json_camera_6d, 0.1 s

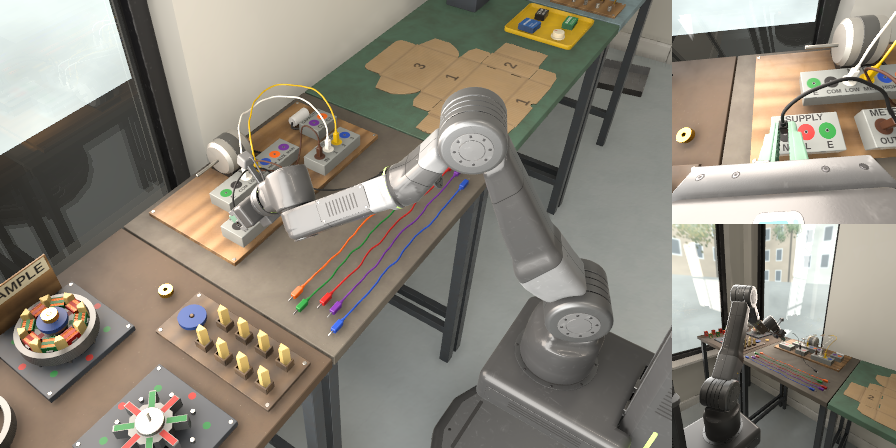R -205 -21 1352, -55 21 81, 59 -58 55, 11. Base. Camera 1839, -3 -71 -71
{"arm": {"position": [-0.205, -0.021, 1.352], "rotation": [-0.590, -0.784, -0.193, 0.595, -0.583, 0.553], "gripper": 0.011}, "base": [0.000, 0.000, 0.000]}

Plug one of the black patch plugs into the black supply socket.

{"arm": {"position": [-0.205, -0.020, 1.353], "rotation": [-0.590, -0.784, -0.193, 0.595, -0.583, 0.553], "gripper": 0.000}, "base": [0.000, 0.000, 0.000]}
